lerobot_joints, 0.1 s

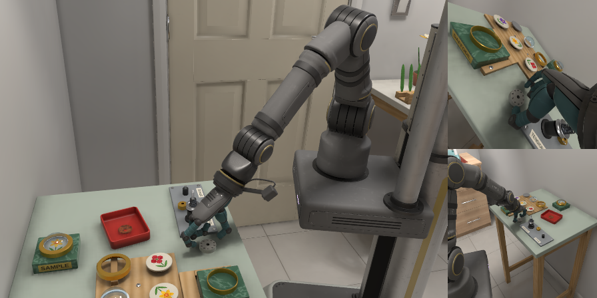R joints -67 24 -20 113 -5 8 22, 380 359 830, -2 2 -100, 83 56 0, 30, tips 12 10 91, 13 69 91, 5 37 62. Torso joints 468. Base. Camera 314 1001 1368, 6 -89 -45, -100 -8 4
{"j1.pos": -67.0, "j2.pos": 24.1, "j3.pos": -20.0, "j4.pos": 112.9, "j5.pos": -4.6, "j6.pos": 8.3, "j7.pos": 21.9, "grip.pos": 37, "thumb_x.pos": 12.4, "thumb_y.pos": 10.0, "thumb_z.pos": 90.6, "index_x.pos": 12.8, "index_y.pos": 68.9, "index_z.pos": 91.0, "middle_x.pos": 5.3, "middle_y.pos": 36.7, "middle_z.pos": 62.3, "t1.pos": 468.2, "forward.pos": 0.0, "left.pos": 0.0, "turn_left.pos": 0.0}

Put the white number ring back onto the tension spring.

{"j1.pos": -66.9, "j2.pos": 24.7, "j3.pos": -19.9, "j4.pos": 112.8, "j5.pos": -4.5, "j6.pos": 7.8, "j7.pos": 21.9, "grip.pos": 31, "thumb_x.pos": 13.4, "thumb_y.pos": 15.0, "thumb_z.pos": 90.6, "index_x.pos": 13.8, "index_y.pos": 63.9, "index_z.pos": 92.0, "middle_x.pos": 5.3, "middle_y.pos": 36.8, "middle_z.pos": 61.7, "t1.pos": 468.2, "forward.pos": -0.1, "left.pos": 0.0, "turn_left.pos": 0.0}
